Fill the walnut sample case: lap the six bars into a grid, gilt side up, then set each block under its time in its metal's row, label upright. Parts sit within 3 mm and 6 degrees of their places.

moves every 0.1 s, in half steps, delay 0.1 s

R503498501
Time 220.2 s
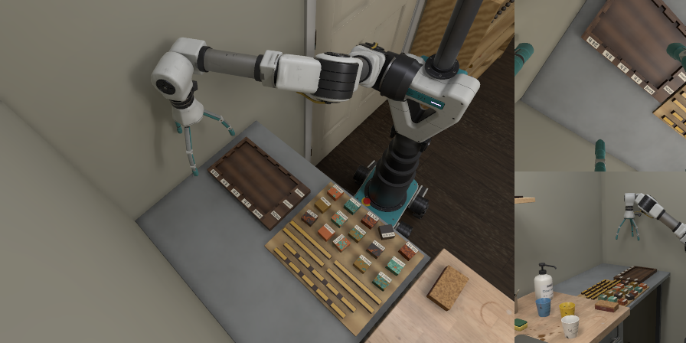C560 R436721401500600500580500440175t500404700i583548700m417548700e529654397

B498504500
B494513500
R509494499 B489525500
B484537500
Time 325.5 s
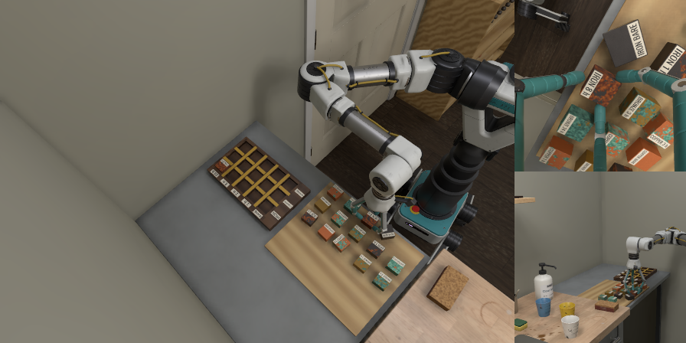C560 R563779360500600500429500429043t500473699i525514699m475514699e524706443

Rm514494496
Rt500507499i487494497
R503492501
R503470501
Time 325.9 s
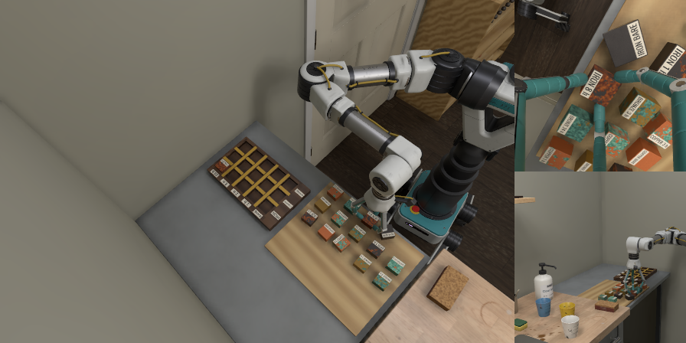C560 R563779360500600500429500429040t500476698i524513699m476513699e524706443

R497446502i486494496
R463432517498500501500
R422434534497500499500
R384452549496502501500
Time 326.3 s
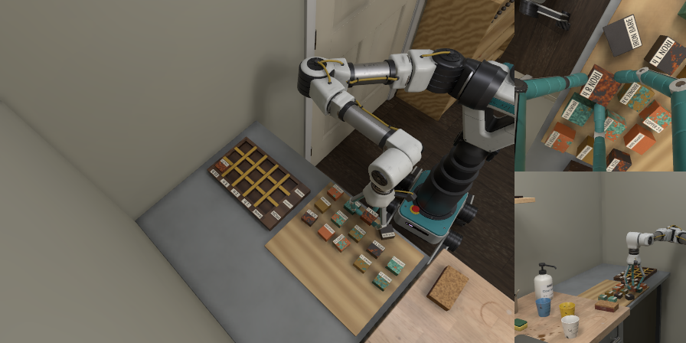C560 R559770362500600499429499429040t500476698i524513699m476513699e524703445

R366472558496500501500
R358488561496500501500e506514608
R356494560496500500500
R354496561494502502500
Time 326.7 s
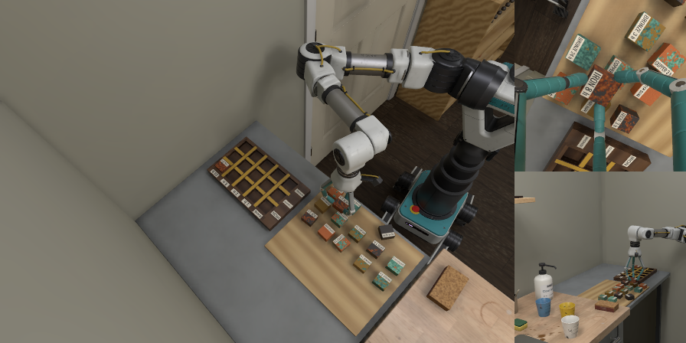C560 R537766371501600496429498429040t500476698i524513699m476513699e524704462

R354498561
R354498561495502503500
R355498563495500503500
R357496562494500502500i486495496m514495496
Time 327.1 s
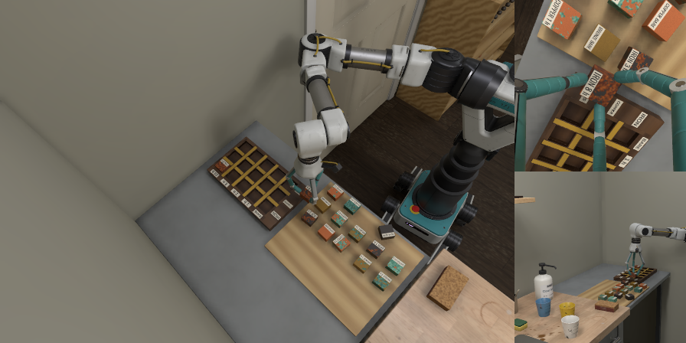C560 R511766381500600493429496430040t500476698i524513699m476513699e526707475

R355496563
R354496561496502500500e503502512
R356498560495502503500e500498504
R356496560495502503500e498496489
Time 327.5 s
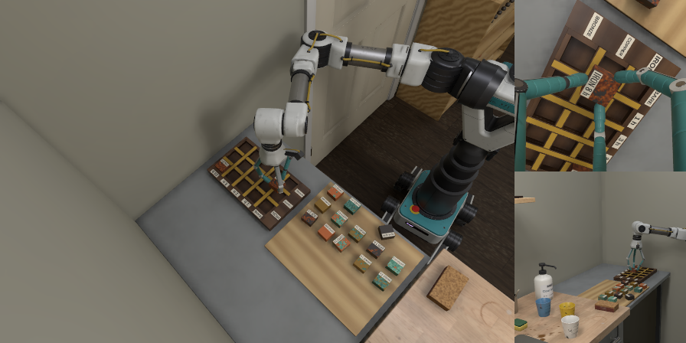C560 R486766392501599490428494430039t500476698i524513699m476513699e527709480

R357496562495502503500e495500477
R363498558495502503500e492498465
R376504554495500503500e486498452
R401514543497500502500e488500453
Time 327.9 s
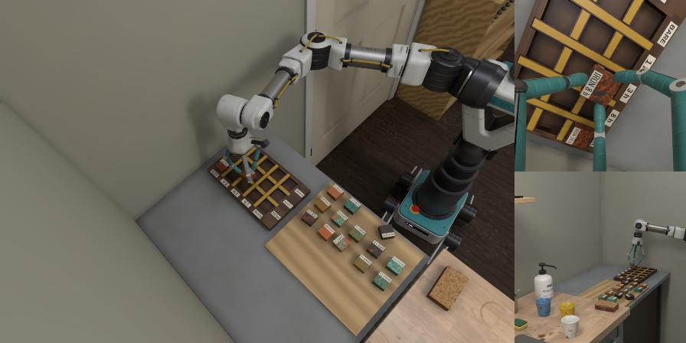C560 R461766402501599487428491431039t500476698i524513699m476513699e526708477

R430518529i485496496m515495496
R465514516
R488506508
hold
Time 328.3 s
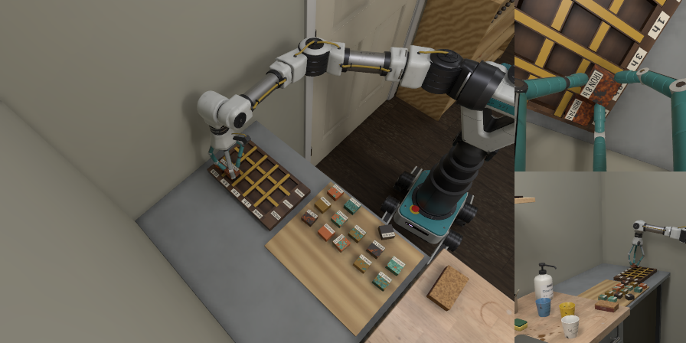C560 R449769407501599485428490431039t500476698i524513699m476513699e525708471

hold
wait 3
Ri485495496m515496496
hold
hold
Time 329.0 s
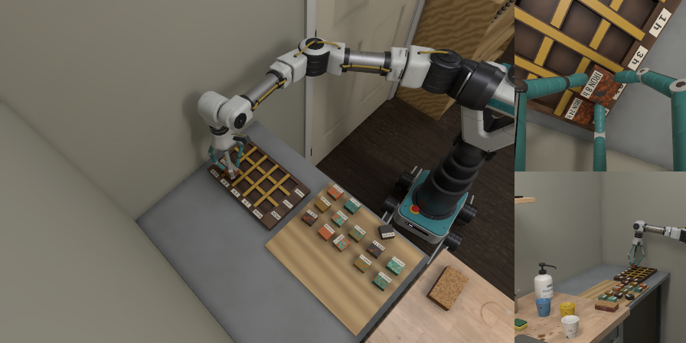C560 R449770407500599486428490431039t500476698i524513699m476513699e525708471

R504508500498500501500
R506518501
R506522501
R504516502
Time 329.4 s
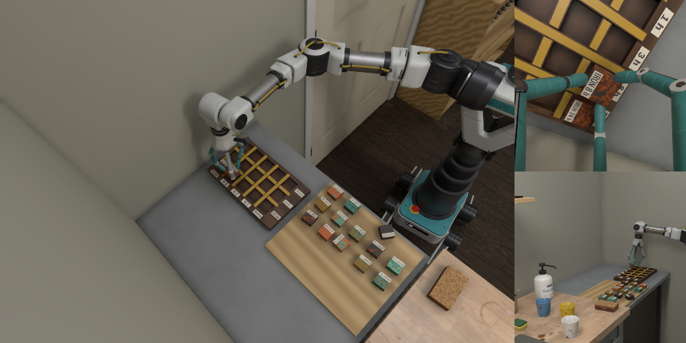C560 R449772407500599485428489431039t500476698i524513699m476513699e525709472

R505508504
R505504508
R505502508
R504504502503500501500
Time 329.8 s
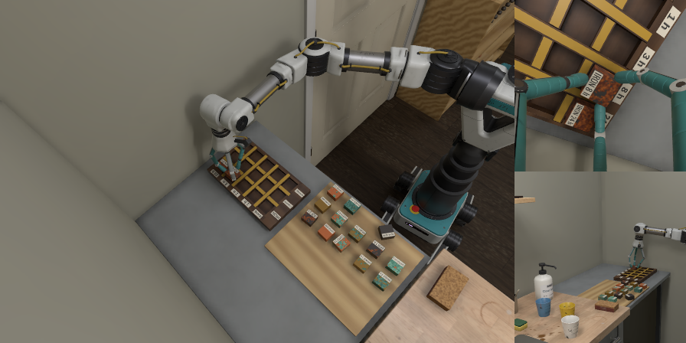C560 R449774408500599485428489431039t500476698i524513699m476513699e525709473

R504506495512498500500
R502510489519498500500
R503510486522498500500
R504510488520500501500
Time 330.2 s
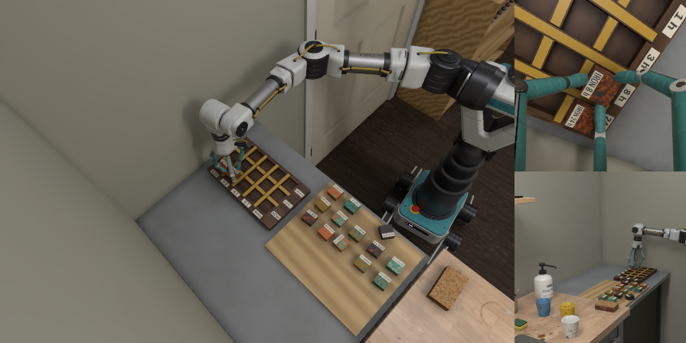C560 R449776407500600492429494430039t500477698i524514699m476514699e525710470

R506504494514500500500
hold
R504498499503500501500
Rt500504499i484496496m516496496
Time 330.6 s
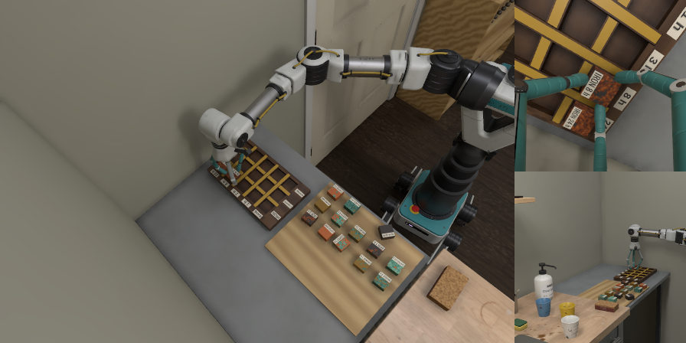C560 R449777407500600499429500430039t500477698i524514699m476514699e524709464

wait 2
Rt500502499i492498498m508498498
Rt500501500i500499500m500500501
Rt500499500i501500500m499500500
Rt500498500i501501500m499501500
Rt500497500i501501500m499501499
Rt500497500i502502500m498502500
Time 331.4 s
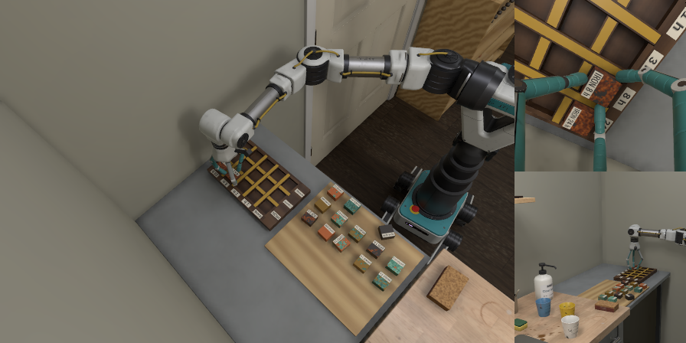C560 R449777406500600499429500430044t500474698i526515699m474515699e524709464

hold
Rt500497500i501501500
R503496501
R501494497
R503482493500504500500
R512460490500512500500
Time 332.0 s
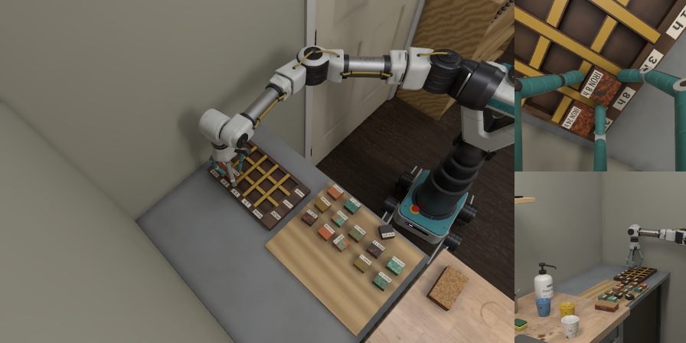C560 R449777406500600499429500430050t500470698i527516699m472516699e524709463

R540448474500532500500t500499501
R584450450500556500500t500498501e503486519
R619466430500576500500i501500500e504488524
R639480417500586500500
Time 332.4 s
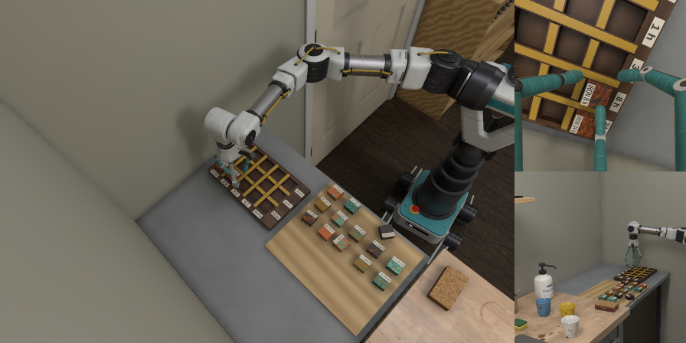C560 R457770400500600499415499447051t500468699i527516699m472516699e524707464

R647490414499590498500
R649498413501592497500
R648498411501592497500e497498481
R648498411501592497500e497492473
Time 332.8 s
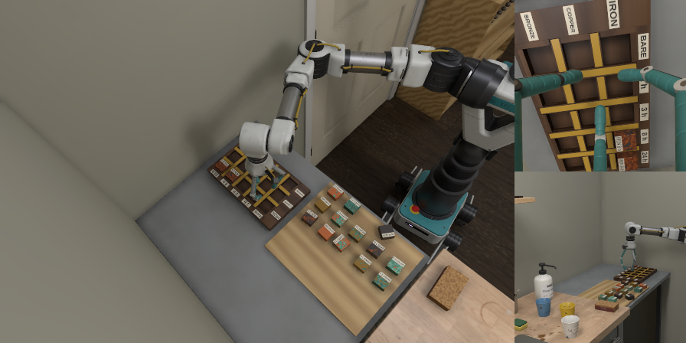C560 R481769385499600500400499497051t500468699i528516699m472516699e524707467

R643496415499590498500
R637496421499586498500
R619498430499576498500
R597500444499562498500
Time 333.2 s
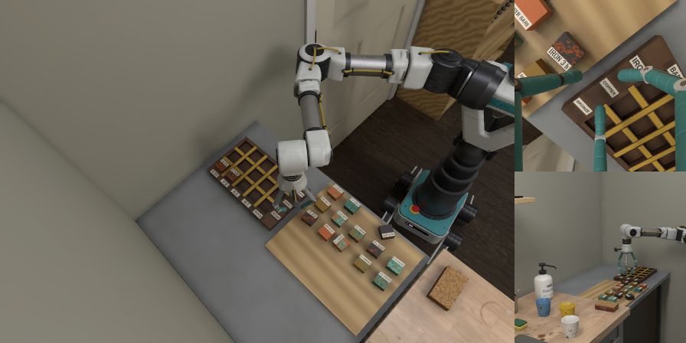C560 R504769371499600500411499546051t500468699i528516699m472516699e524705461

R568498461499544498500
R539498479
hold
hold
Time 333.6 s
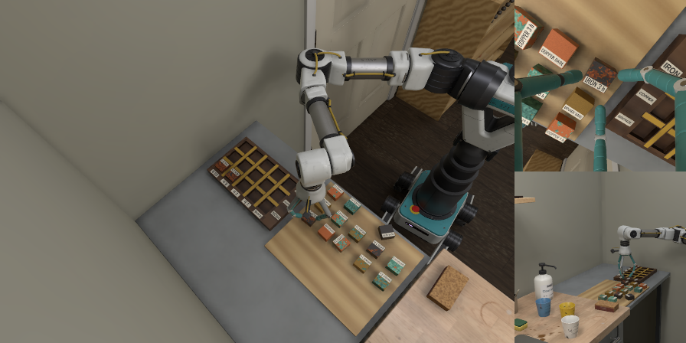C560 R515769364500600500425500566051t500468699i528516699m472516699e523705456

hold
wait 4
R501498502
hold
hold
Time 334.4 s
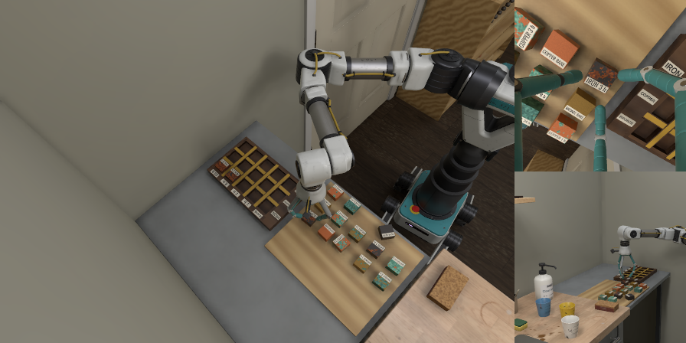C560 R515769364500600500425500566051t500468699i528516699m472516699e523705456

hold
R504518500t500498500i502501500m498501500
R504538500500502500500e499506503
R503546501t500498500e499512498
R502536499
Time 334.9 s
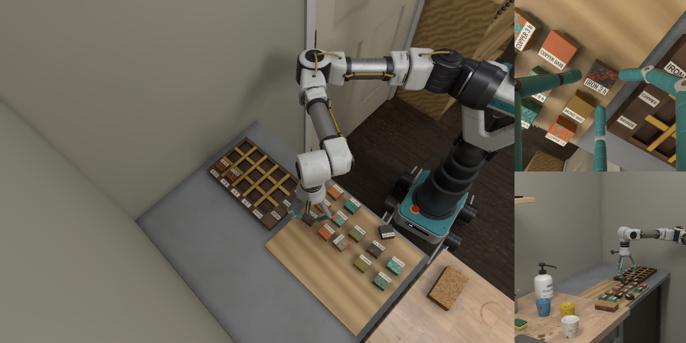C560 R515772364500600500425500567054t500467699i529517699m471517699e523706456

R503526501
R503518501
hold
hold
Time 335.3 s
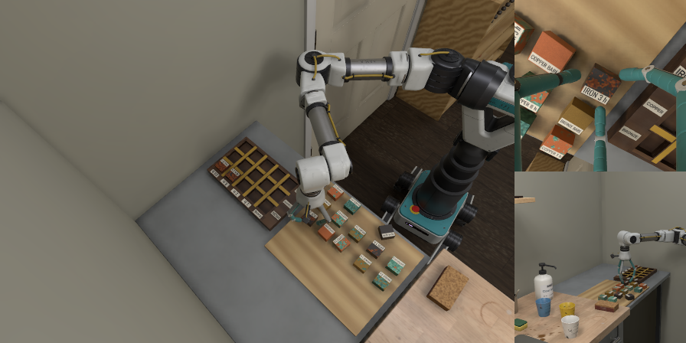C560 R515778364500600500426500567056t500466699i530517699m470517699e523707456

hold
hold
Rt500505500i496498500m504497500
Rt500511500i491495500m509495500
Rt500503500i496498500m503498500
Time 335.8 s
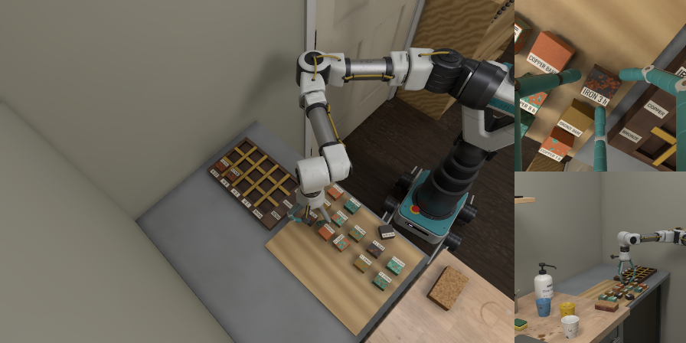C560 R515778364500600500426500567054t500467699i529516699m471517699e523708456

Rt500506498i491495498m508495498
Rt500508497i486493496m513493496
Rm514493496
hold
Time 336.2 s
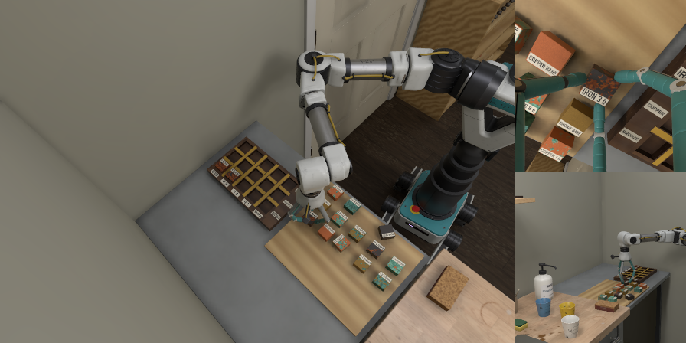C560 R515778364500600500426500567041t500475698i524513699m475513699e523708456

hold
R504484500
R504460500
R485438510499500503500
R452430529500502504500
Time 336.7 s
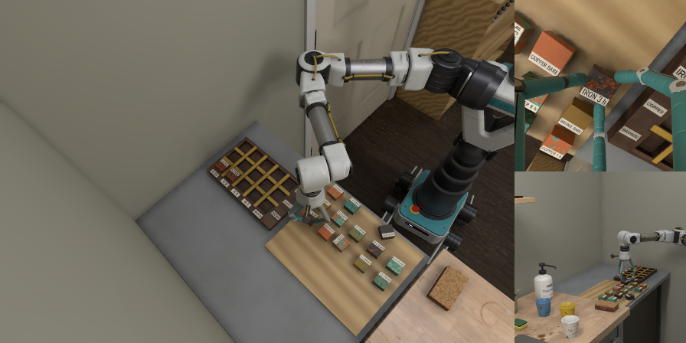C560 R515776364500600500426500567040t500475698i524513699m476513699e523707456

R418440551500504507500
R392462565501504509500e504492543
R380480573502504511500
R375490576500506512500
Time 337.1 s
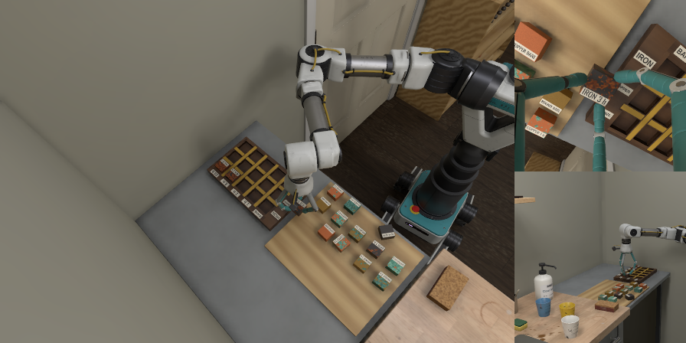C560 R503767371497600500427498568040t500475698i524513699m476513699e524705461

R374496577500506512500
R374498577500506512500m514495497
R377498575500504512500
R384500571499504510500e501502513
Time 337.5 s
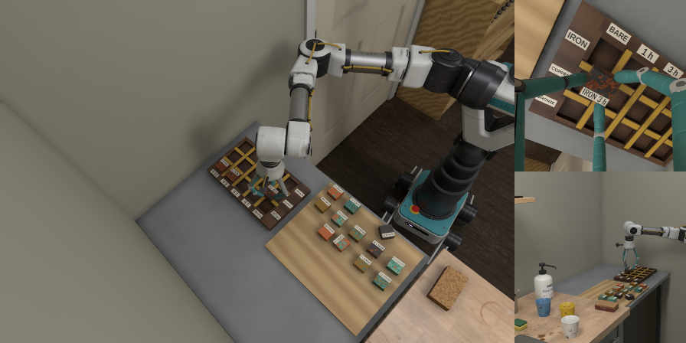C560 R480766384491600500429494571040t500475698i524513699m476513699e524706467

R403506560499504510500
R427516545t500506499i486495496
R456520528
R480512513500500504500
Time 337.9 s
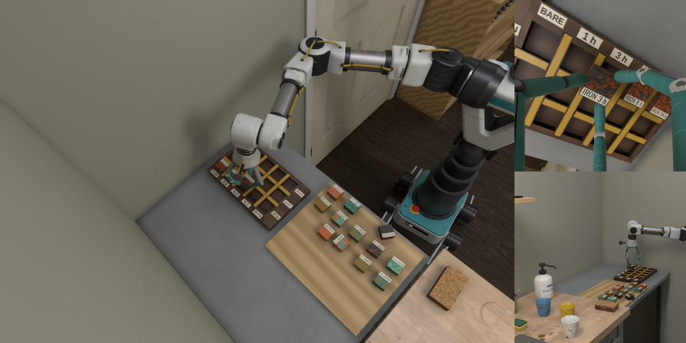C560 R462768395487599500431491572040t500475698i524513699m476513699e525706470

hold
hold
hold
R502498499
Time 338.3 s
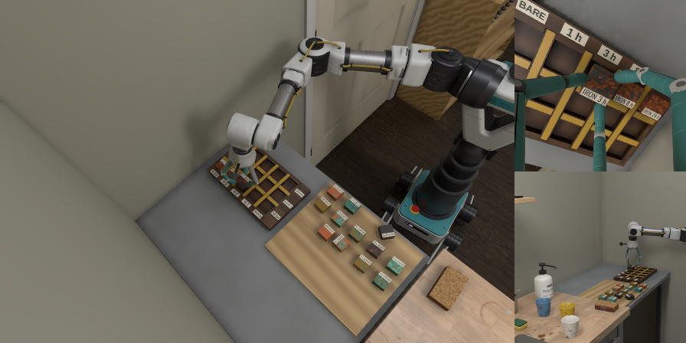C560 R459769396485599500432490572040t500475698i524513699m476513699e525707470

hold
R503496501
R503498501
R503508501503500501500
R503518501503502501500
R503522498503502501500
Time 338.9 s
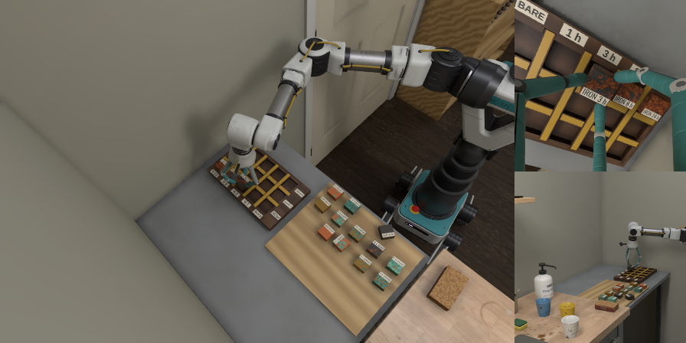C560 R459770396485599501432489572040t500475698i524513699m476513699e525707470

R504516500
R507508500i485496496m514495496
R513504501
R510502501
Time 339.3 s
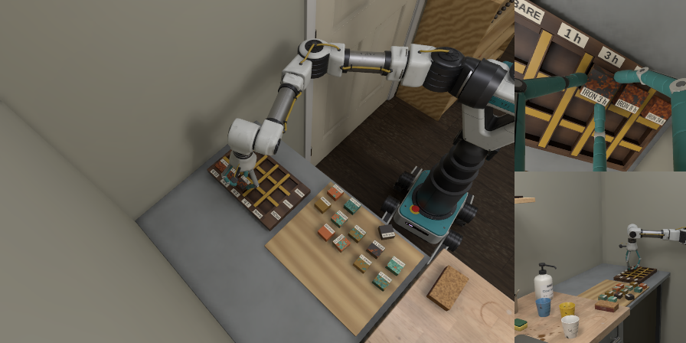C560 R459774396485599502432488573040t500475698i524513699m476513699e525708470

R506504501500500496500
R498506501500498488500
R493510500500498481500
R491512501500500478500
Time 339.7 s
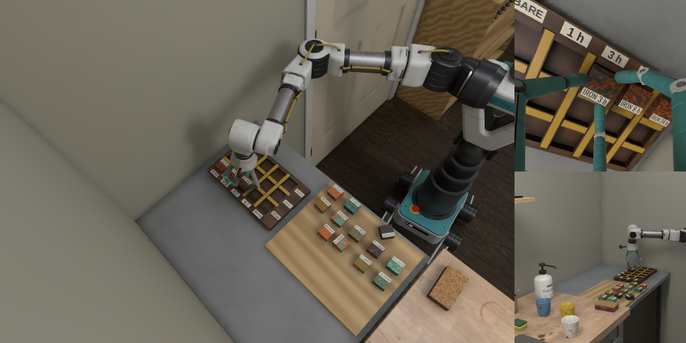C560 R460775396487599502432490572040t500476698i524514699m476513699e525709469

R491510501500500481500
R496504500500500488500
R500500500
hold
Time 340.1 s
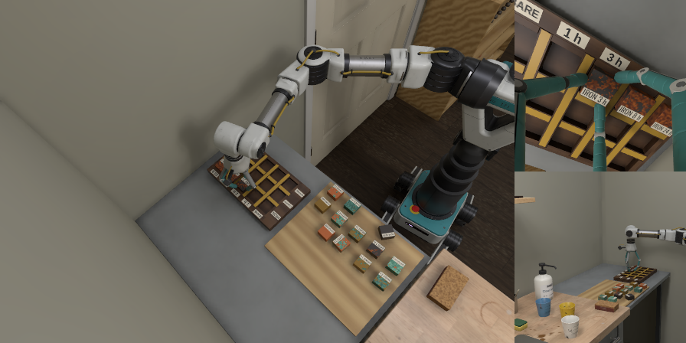C560 R459777396499600502431498572040t500476698i524514699m476513699e524709463

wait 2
Rt500502499i493497498m508497498
Rt500499500i500499500m501500500
Ri501500500m499500500
Rt500499500i501501500m499501500
Rt500498500i501502500m498501500
Rt500497500i502502500m498501500
Rm499501500
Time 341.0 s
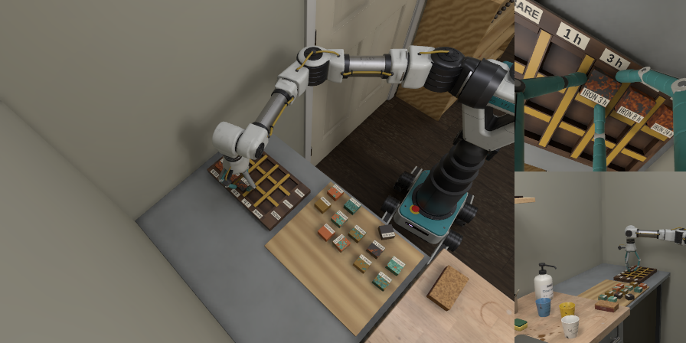C560 R459777396499600502431498572045t500474698i526515699m473514699e524709462

Rt500497501
R504496502t500497501m500501500
R502494503
R505482504500494500500
R511462498500486500500t500499500
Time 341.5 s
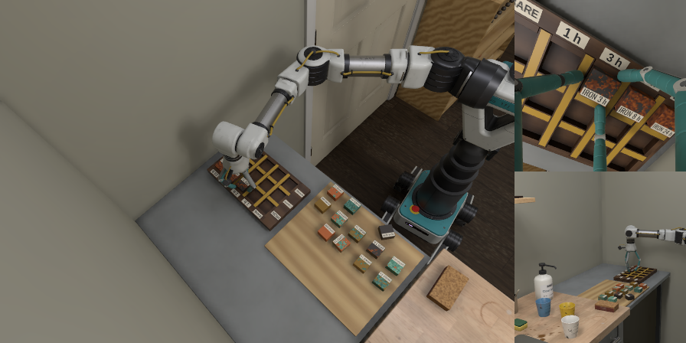C560 R459777396499600502431498572050t500469699i527516699m473516699e524709462

R537450483500464500500
R576452460502434499500
R609464441502406499500e502490511
R627478432502392499500e502492506
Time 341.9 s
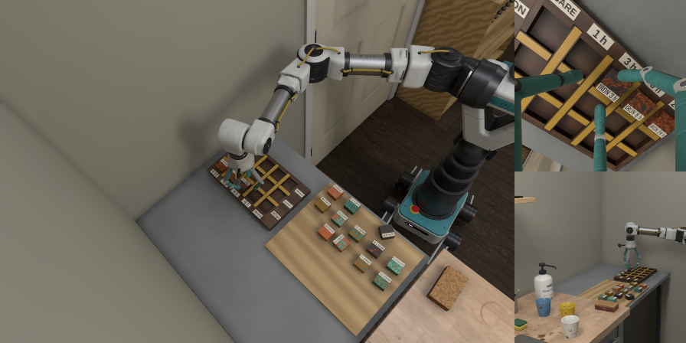C560 R466770393499600502415498552051t500468699i527516699m473516699e524707464

R634488427502388499500e501494497
R636494426501388497500e500500493
R636498426501388497500e498502482
R636500426501388497500e497500473
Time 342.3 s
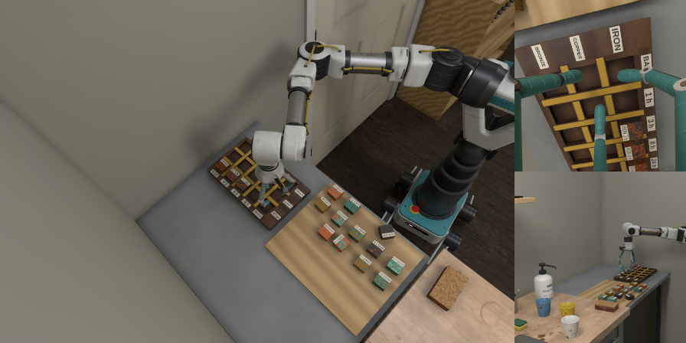C560 R488769380498600501401498489051t500468699i527516699m473516699e524706464

R634496427501388497500e497500466
R635496429501388497500e498494456
R634496427501388497500
R634498427501388497500
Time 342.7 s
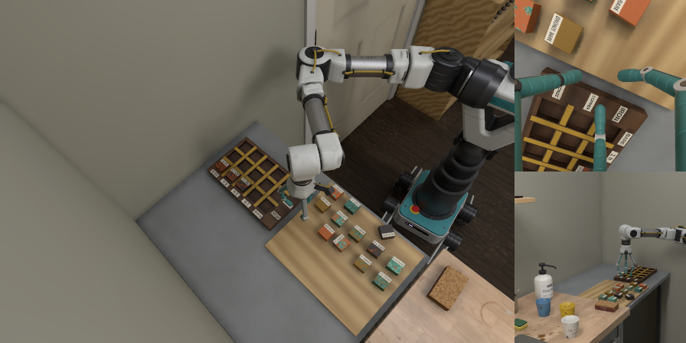C560 R510769367498600501429499430051t500468699i527516699m473516699e524705459

R634498427501388497500
R636498426501388497500
R636498426501388497500e506498417
R636498426501388497500e510496412
